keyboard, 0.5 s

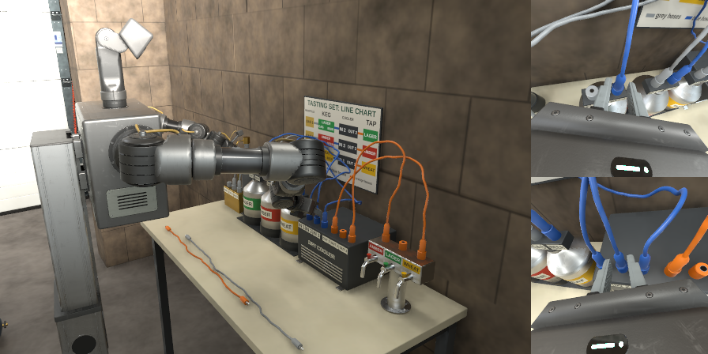R 159 576 1393, 57 54 62, 75 -1 -67, 27. L -48 517 1786, 82 55 15, 17 1 -99, 27. Base. Camera 785, -1 30 95, 100 2 0

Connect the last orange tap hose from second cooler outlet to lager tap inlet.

R> a52 f1 s43 k15 q10 j1 L> a73 f15 s20 i6 e9 j13
